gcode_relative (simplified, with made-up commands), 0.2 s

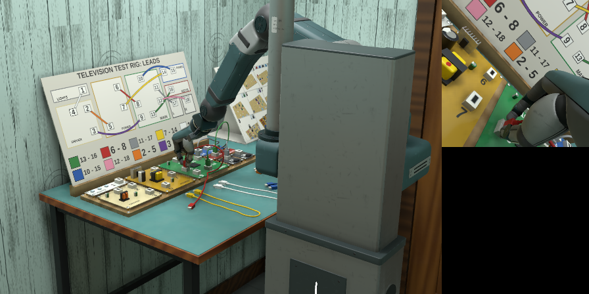R 183 680 51, 13 8 -99, 5 99 9, 2, tips 14 34 124, 16 57 126, 7 45 63. Base. Camera -1162 -565 698, 74 60 -31, 63 -77 0

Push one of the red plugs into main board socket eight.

G91 G1 X1.5 Y2.0 Z-1.1 A-0.2 B-0.4 C0.6 S0.5
